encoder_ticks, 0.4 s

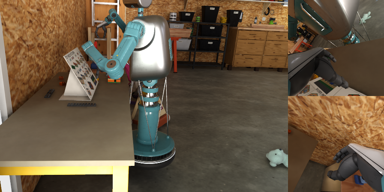R joints 62 54 -19 121 56 -108 40, 500 -329 1035, 0 0 -100, 100 -9 0, 40, tips 15 19 124, 21 74 125, 4 74 125. L joints 21 47 -17 128 89 -100 -69, 304 211 824, 2 -1 -100, 49 87 0, 50, tips 15 -1 126, 16 -88 123, 6 -44 75. Torso joints 238. Base. Camera -236 1783 1223, 15 -94 -31, -98 -17 5
2753,2666,1832,3427,2690,824,2508,40,15,19,124,21,74,125,4,74,125,2283,2578,1850,3505,3061,913,1268,50,15,-1,126,16,-88,123,6,-44,75,238,0,0,2048

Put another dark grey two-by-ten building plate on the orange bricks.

2751,2667,1831,3427,2689,825,2508,40,15,18,124,21,74,125,4,74,125,1996,2729,2189,3529,3196,960,1189,36,16,-12,114,16,-77,108,6,-44,74,239,0,0,2048
